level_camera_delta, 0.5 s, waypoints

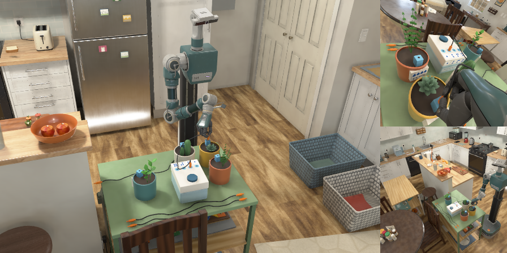R 131 1209 1793, 20 97 -12, -53 1 -85, 0, tips 18 37 105, 19 56 107, 7 43 71, -10 40 63, -22 39 57. Base. Camera 1374, 1 54 84, 100 -2 0

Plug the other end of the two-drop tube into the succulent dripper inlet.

R499517502501500500500t502517490i504482489m500500495r500500495l501500497 B500500500
